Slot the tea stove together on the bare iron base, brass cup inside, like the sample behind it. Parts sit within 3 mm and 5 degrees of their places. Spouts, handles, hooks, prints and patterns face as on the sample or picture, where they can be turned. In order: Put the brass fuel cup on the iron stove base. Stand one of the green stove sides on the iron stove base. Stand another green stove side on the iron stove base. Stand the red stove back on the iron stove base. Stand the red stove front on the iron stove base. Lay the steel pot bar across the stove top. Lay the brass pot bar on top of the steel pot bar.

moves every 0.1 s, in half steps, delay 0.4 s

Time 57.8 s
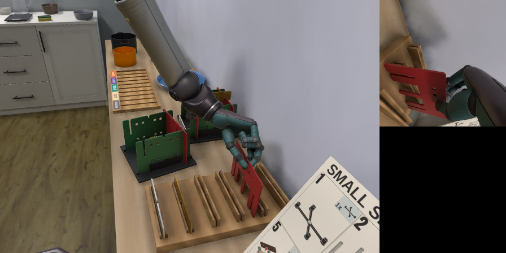C532 R540602380522563425597498526000t514540624i523553625m506554625r490540563l479539556e462489399

R454396523500494500500
R427402536500492500500e449396501
R405414545500490500500r500501498l500501498
R392430553500488500500
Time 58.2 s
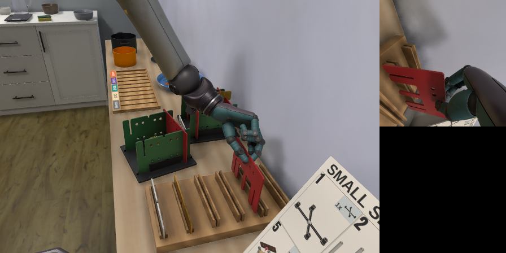C532 R540596380522563425596498526000t515540624i524553625m506554625r490540560l479540554e460484399

R383442555500488500500
R380452559500488500500r500501499
R378458560500488502500
R376464560500486502500
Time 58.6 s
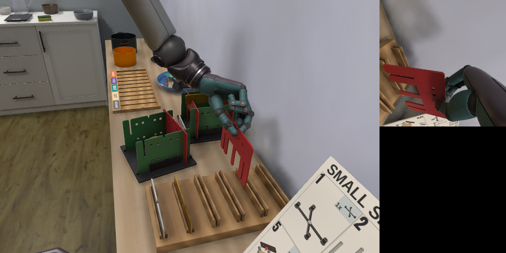C532 R531580385525563426595497530000t515540624i524553625m506554625r490541557l478541552e453467399

R376468560500486500500
R379472557500488500500
R381476557500488500500
R383486555500488502500
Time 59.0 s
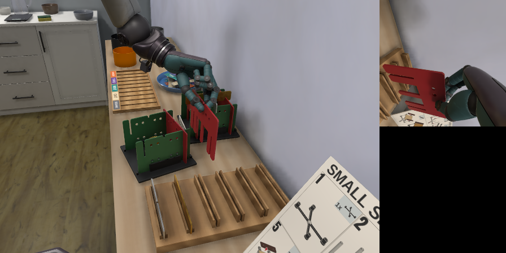C532 R511571395531563429593497537000t515540624i524553625m506554625r490542556l478542551e442455402

R387498554500488502500
R399514548500488500500
R412532540500490500500
R434544529
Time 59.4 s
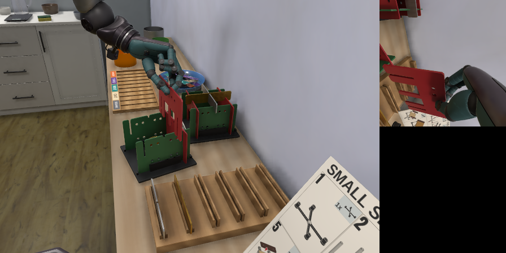C532 R491566405536563431589497545000t515540624i524553625m506554625r490543556l478542551e432448406

R461546516e520544540
R481536507
R492522501
hold
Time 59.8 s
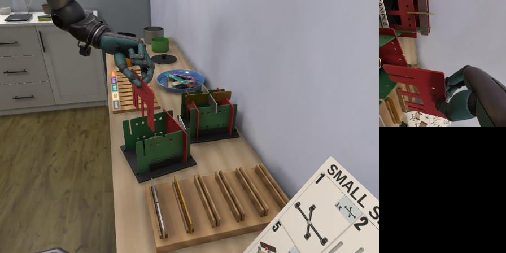C532 R474568414541563434586497551000t515540624i524553625m506554625r490543556l478542551e427448412

hold
R498498498
hold
hold
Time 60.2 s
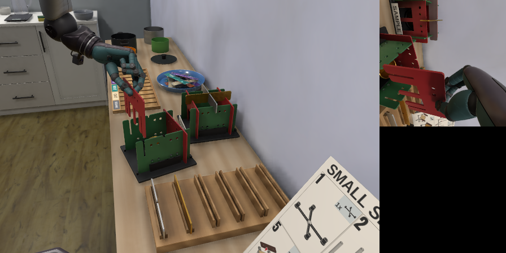C532 R469575416541563434586498552000t515540624i524553625m506554625r490543556l478542551e430454418

hold
R499496496
hold
R499498496
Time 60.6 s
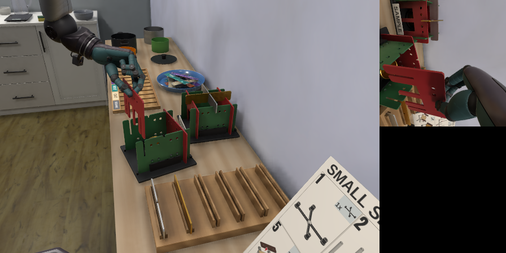C532 R469575417541563434586498552000t515540624i524553625m506554625r490543556l478542551e430454418

hold
hold
R500508498502500498500
R499520496505500495500
R499526496
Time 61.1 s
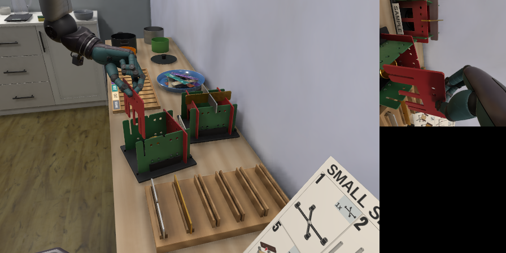C532 R469575416541563434586498552000t515540624i524553625m506554625r490543556l478542551e430454418

R498528498505500497500
R498530498
R498538498
R498548498
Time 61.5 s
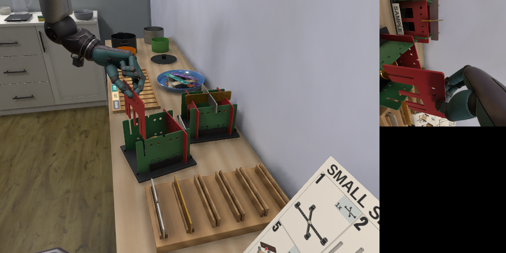C532 R469577416542563435585497552000t515540624i524553625m506554625r490543556l478542551e431456419

R498554500
R498552498
R498544498t501516494i497490496
R499534496
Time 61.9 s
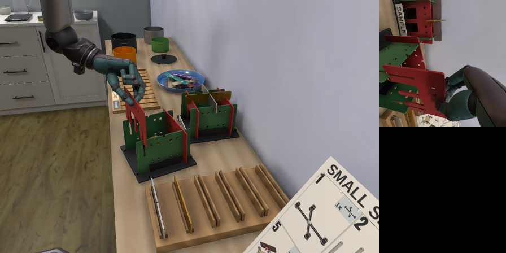C532 R469582416543564436585494552000t515540624i524553625m506554625r490543556l478542551e434461422

R498526498
R498516498
hold
hold
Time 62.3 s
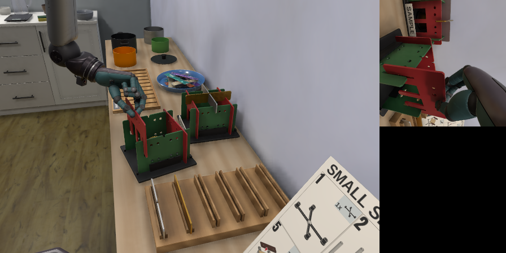C532 R469591416543564436585495552000t515540624i524553625m506554625r490543556l478542551e437470427

hold
R498510498
R498522498
R498534498
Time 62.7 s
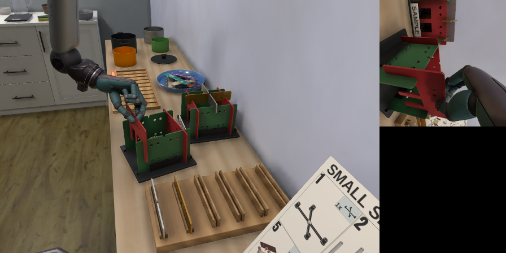C532 R469595416543564436585494552000t514540624i523553625m506554625r490543556l478542551e439474429

R498540498500502498500
R498538498
R498534500
R498528498
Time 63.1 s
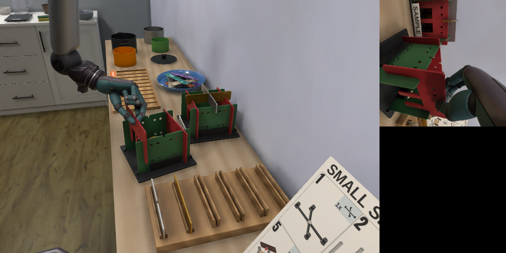C532 R469596416543564436585494552000t514540624i523553625m506554625r490543556l478542551e439476429

R498520498
R498512498
Rt501512496i499493498m500495498
Rt500504499i500498499m500498499
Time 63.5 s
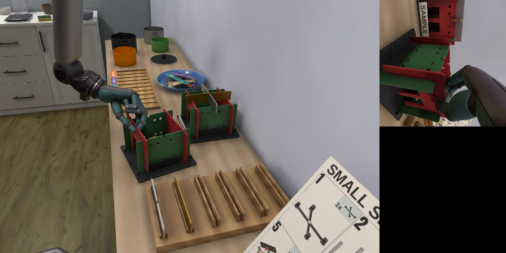C532 R469603416543564436586494551000t514540624i523553625m506554625r490543556l478542551e440483432

Rt500499500i500501500m500501500
Rt500497500i500503500m500503500
Rt500495500i500505500m500505500
Rt501493500i500508500m500507500r500500503l500499504
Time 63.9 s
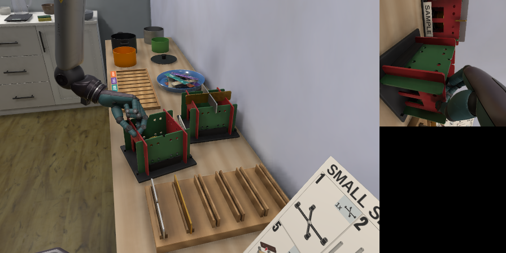C532 R469606416543564436586494551000t514540624i524553626m506554625r490543556l478542551e441486433

Rt501495500i500506500m500505500r500499504l500499503
Rr500498507l501498505
Rr500499504l500500503
R500488498r500500504l500500503e503490492
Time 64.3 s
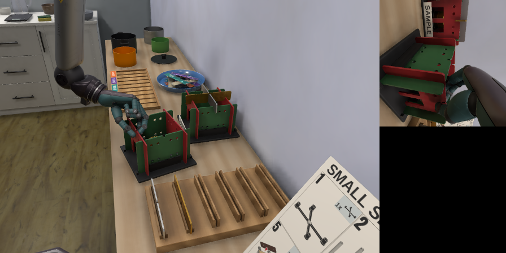C532 R469606416543564436586494551007t514536624i524557625m506558625r490543556l478541551e441486433

R500474498r500500502l500500503e500474488
R498454498r500500502l500500502e495456483
R499444496r500500502l501500501
R498444498l501500501
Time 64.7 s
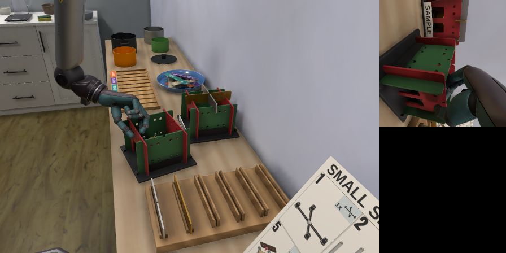C532 R469606416543564436586494551015t515532624i524562625m506562625r490541562l478540556e441486433

R498454498r500499501
R498472498l500499501
hold
hold
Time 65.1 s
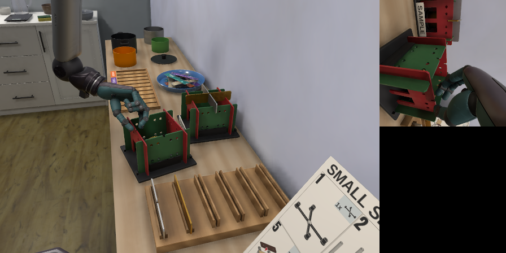C532 R469599416543564436586494551015t515532624i524562625m506562625r490541565l478540559e440480430

hold
hold
Rt500495501i500506501m500497498
Rt500482503i498521503m499486486
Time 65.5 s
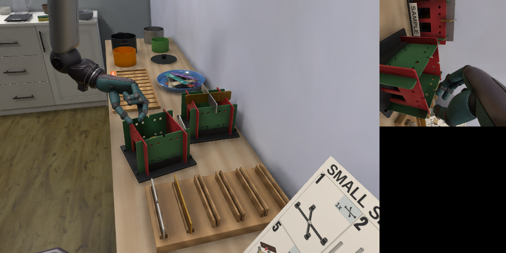C532 R469594416543564436586494551015t515532624i524562625m506562625r490540566l478539560e439474428

Rt500468501i495534501m499480467
Rt500464498i492535497m500489460
Rt500473496i494522495m501498468
Ri496510497m501501483
Rm501499493
Rm500499497
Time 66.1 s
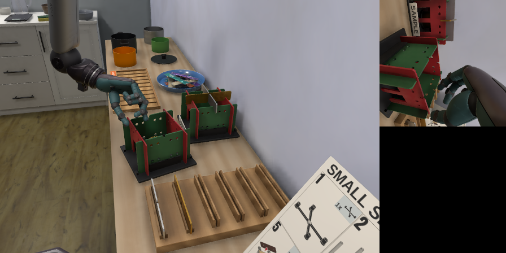C532 R469594416543564436586494551035t515515627i522583629m505547608r490540566l478539560e439474428

hold
R499494496t501513502i500487502
R502486488t501516502i500483502
R509478473500502500500t500514501i500485501
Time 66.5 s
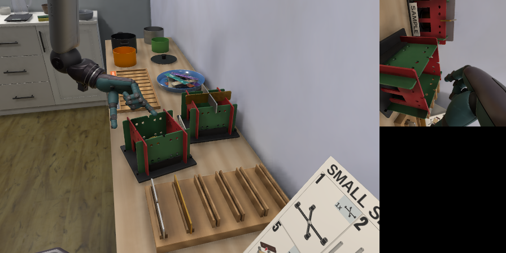C532 R469594416543564436586494551071t515488623i515605624m506544576r490540566l478539560e439474428

R517478448498508498500t500510500i500490500
R528484421498512498500t500509500i500490500
R535494399497514495500t500511500i500490500
R542504383497516495500t500510500i500489500
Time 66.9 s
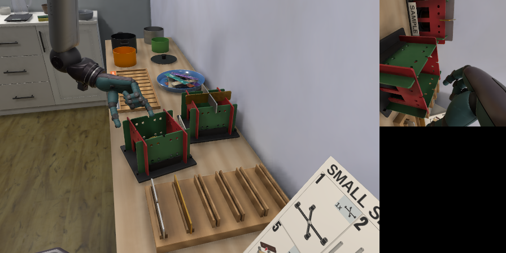C532 R470593416543564436586494551051t516501625i515591626m506543574r490540566l478539560e439473428

R543514376495518495500t500509500i500488500e548526457
R543520376495518495500t500508500i500487500e550534454
R543528377497518495500t500509500
R540534385497516495500t500511499i500493499
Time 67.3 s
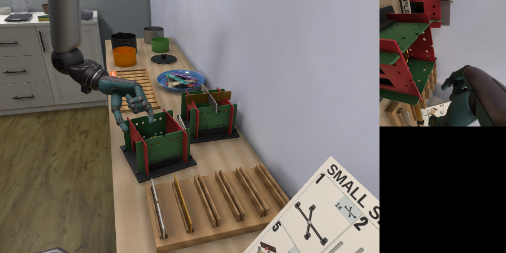C532 R474591403539562432589493545033t515513625i515579626m506543574r490540566l478539560e441471423

R536546395497516495500t500503499i500495499
R532556408496514497500t500501500i500498500
R525566425496510497500t500503500i500499500
R518568444498508498500
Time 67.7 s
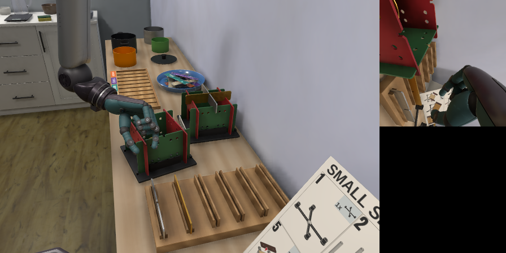C532 R481594385535560428592492537018t515522625i515566626m506543574r490540566l478539560e449476416

R510560467t500503499i500497499
R503546482t500508498i501491498m500500498r500500499l501500499
R501526494t500501500i500499500m500501500r499500500l501500500
R498512498t500506499i500496499m500500499r500500499l500500499
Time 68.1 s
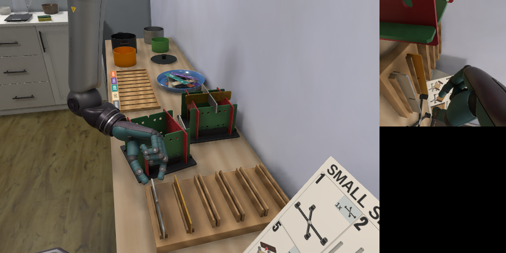C532 R487604368529557423595491529009t515528625i516562625m506543574r490540566l478539560e457487411

Rt499498501i499506501m500500501r500500501l500500501
hold
Rt500497501
hold
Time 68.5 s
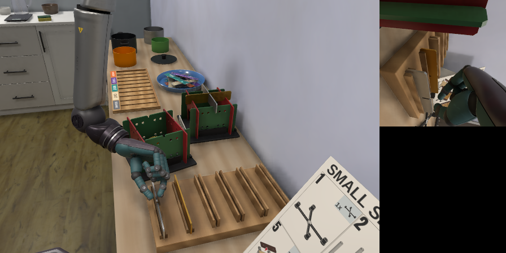C532 R488612365528557423596490528002t515533624i516557624m506544573r490540566l479539559e460496410

hold
hold
R498500500
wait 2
R498508502
R496516501500498500500
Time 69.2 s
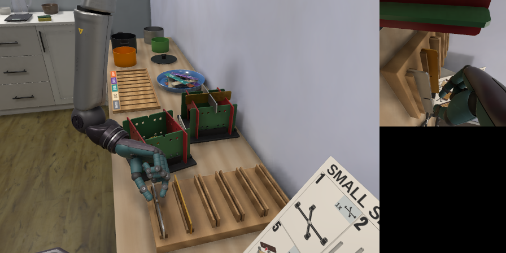C532 R488612365528557423596490528006t515532624i515562625m506544574r490540566l479539560e460497410

R496526501
R498530500t500505500i500496500
R498528500
R498524500t500505500i501496500e505526495
R498516500t500505500i501496500
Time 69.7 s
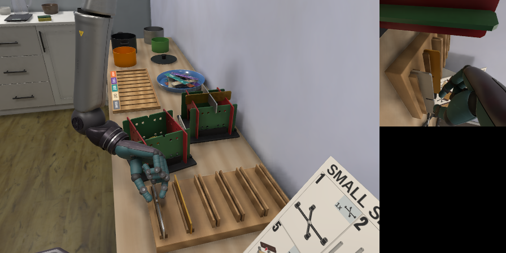C532 R488614365529557423595490528006t515532624i515562625m506544574r490540566l479539560e460498410

Rt500504500i501496500
Rt500505500i500496500
R498500498t500501499i500499499
Rt500505498i500495498m500500499r500500498l500500498
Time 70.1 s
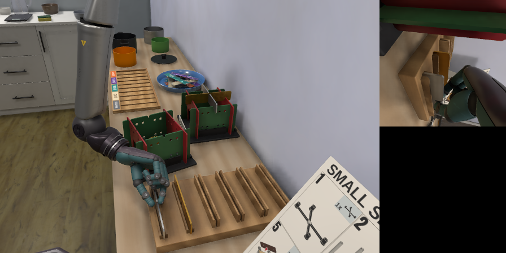C532 R488618365529557423595490529000t515537624i516558625m506544574r490540566l479539560e460503410

Rt501508496i502491496m500500497r500500497l501500497
Rt501508497r500500497
Rm500500497r500500497l501501497
R498490500m500500497r500500497
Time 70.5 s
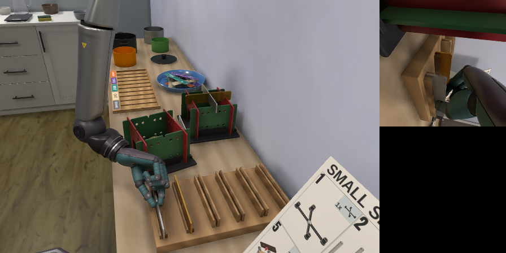C532 R488619365529557423595490529000t515540624i516556625m506544574r490540566l479539560e461504410

R498476500m500500497r500500497l500500498
R498450500t500507498m500500497r500500497l500500498
R500424502
R498400514500498500500i500493498m500500497r500501497l500501498
R495384530500496500500
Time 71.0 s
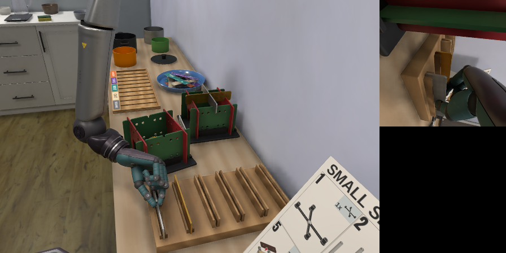C532 R488619365529557423595490529000t516541624i517555625m506544570r490540562l479540556e461504410

R493382554500494500500m500500497l500501498
R489394579500492500500e442388521
R487418603500490500500m500501498r499501499e440412528
R486444619498488500500e445440537
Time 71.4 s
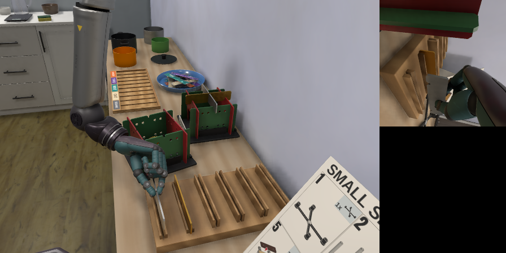C532 R488608366529557423595490529000t516541624i517555625m506544567r490540559l479540553e459493410

R486466630498488500500
R485482633500488500500m500500499r500501499l500501499
R484494633500488500500
R484502629500486500500
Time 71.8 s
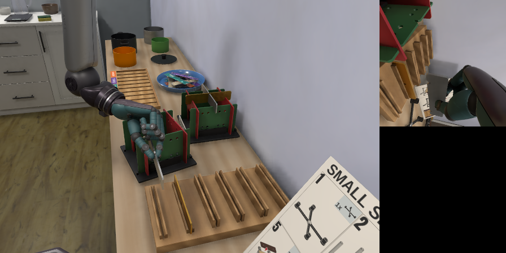C532 R487591378532557425594490533000t515541624i516554625m506544564r490541557l478541552e450474413

R484510621500486500500
R486518609500488500500
R489524587500492500500
R492528559502494500500
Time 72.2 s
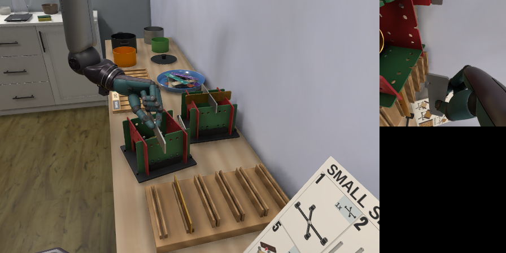C532 R484586400538557427591491540000t515541624i516554625m506545563r490542556l478542551e442469421

R496524534
hold
hold
hold
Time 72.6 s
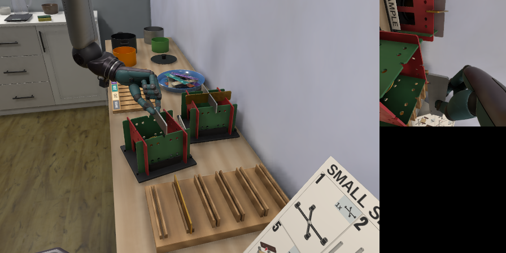C532 R482589419542557429588491546000t515541624i516554625m506545563r490542556l478542551e437473429

hold
R496510499496498497500
R494520501492496497500
R493528503492496497500
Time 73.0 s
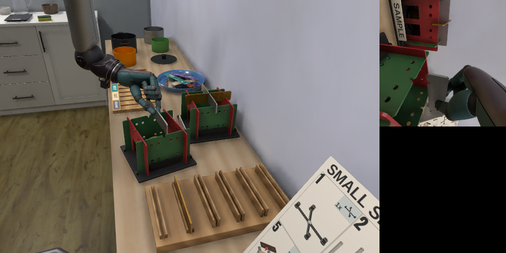C532 R482592424543557430588491547000t515541624i516554625m506545563r490542556l478542551e437476431

R494526501494496497500
R496524499
R498522498
R498520498
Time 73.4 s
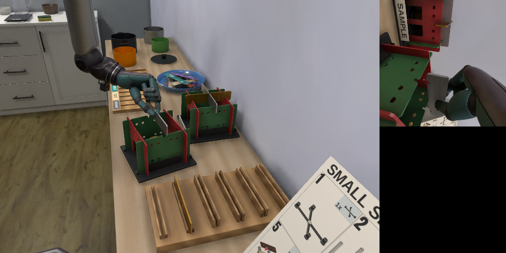C532 R481594424545555430587491548000t515541624i516554625m506545563r490542556l478542551e437478432

R498518498
R498512498
hold
hold
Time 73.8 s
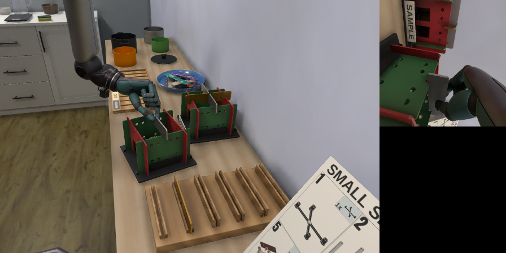C532 R481599425546553429586491550000t515541624i516554625m506545563r490542556l478542551e437483435

hold
Rt500504499i501496499
Rt501500500i500499500
Rt500498500i500502500
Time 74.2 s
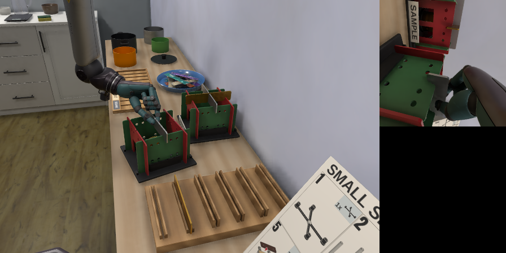C532 R481601425546553429586491550000t515541624i516555625m506545563r490542556l478542551e438486436

Rt500496500i499504500
Rt500493500i499506500m500500502r500499502l500499501
Rm500497504r500497503l501497503
Rm500500505r500499506l500499504
Rt500498500m500498505r500500504l500499503
Rm500500507r500500503l500501504
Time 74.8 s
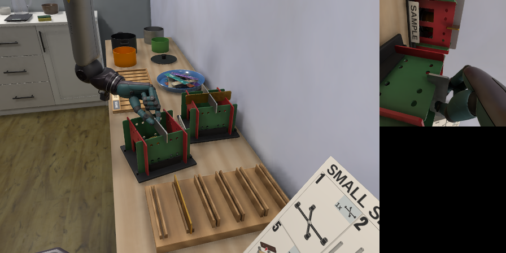C532 R481601425546553429586491550000t515538624i516557625m506545563r490542556l478542551e438486436

Rr500500502l501499504
Rm500501504r500500502l501499504
Rr500500502
Rr500500502
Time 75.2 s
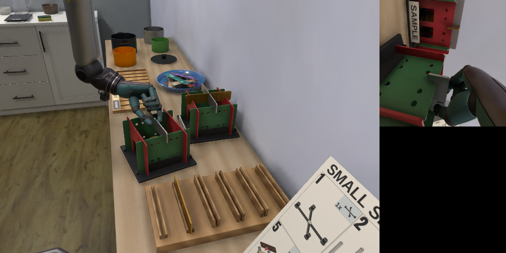C532 R481601425546553429586491550005t515532624i515562626m506543569r490540561l478540555e438486436

Rr500500502
R500496498
R500484498
R499468496
R496448485502502500500e500450476
R493436468504504503500
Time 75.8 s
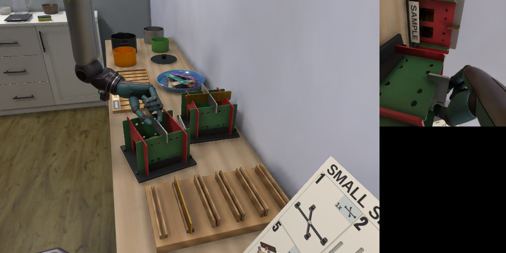C532 R481601425546553429586491550005t515532624i515562626m506543574r490540565l479539559e438486436

R489452433509506508500
R482478402512508510500
R482504379516512513500
R485520372518514515500
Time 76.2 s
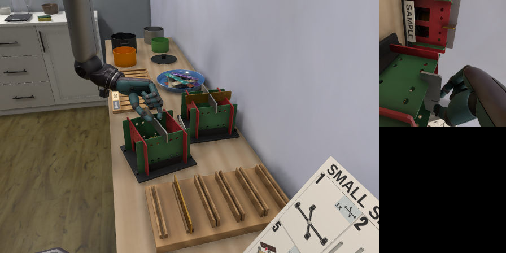C532 R481597424546554429586491550005t515532624i515562626m506543574r490540566l479539560e437482434

R502530370520514516500
R519534373520514516500
R545536380520514514500
R565536389520514514500e556502396
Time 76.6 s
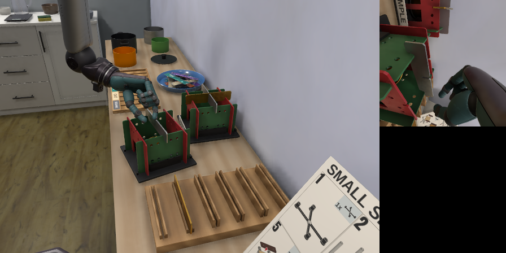C532 R479592411541560431589492546005t515532624i515562626m506543574r490540566l479539560e440473426

R581536402520514514500
R588536411520514512500
R581540427517512509500
R569544439513508506500
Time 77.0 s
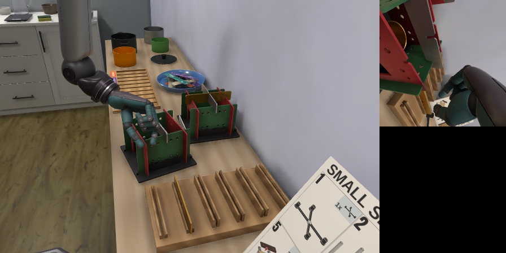C532 R481598391529570435593496538005t515532624i515562626m506543574r490540566l479539560e449473414

R547542459509506506500
R526538476
R512524490
hold
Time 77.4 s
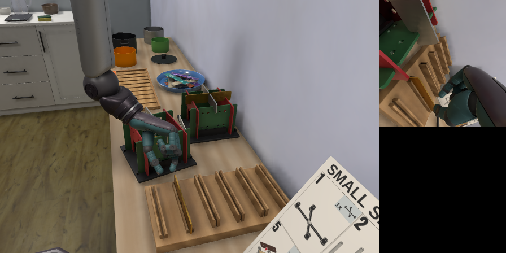C532 R495605376519579442596499529005t515532624i515562626m506543574r490540566l479539560e457474398

hold
hold
R500508500
R502516500
